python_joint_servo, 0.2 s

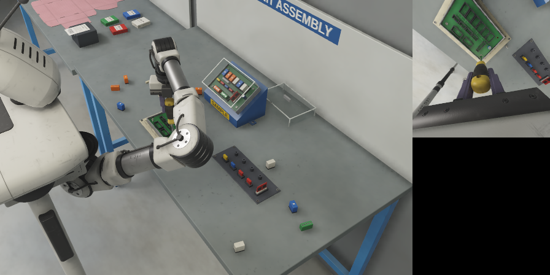R joints 50 115 -66 117 -57 98 19, 592 108 192, 0 -1 -100, 83 -56 1, 31. Torso joints 555. Base. Camera 111 -853 1044, 40 62 -68, 83 -55 -1
arm.servo_j([0.864, 1.999, -1.156, 2.045, -1.001, 1.719, 0.333])
arm.gripper.move(0.031)
torso.move(0.555)
base.move(0.000, 0.000, 0.000)

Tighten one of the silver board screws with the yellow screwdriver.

arm.servo_j([0.872, 2.016, -1.168, 2.046, -0.987, 1.701, 0.855])
arm.gripper.move(0.022)
